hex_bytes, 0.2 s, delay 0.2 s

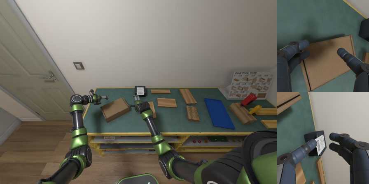R -29 689 600, -26 25 93, 8 -96 28, 24, tips 0 -21 144, 12 21 146, -12 20 146. L -312 677 566, 18 81 55, 91 -35 22, 56, tips 0 39 146, 12 -36 147, -12 -34 146. Base. Camera 840, 0 71 70, 100 0 0

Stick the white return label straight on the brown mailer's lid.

78E7A68AD7EB7907DDD158007BF81B80081D81080083580E800800800800800800A938007DE7FA80081B7FA800800800800800800
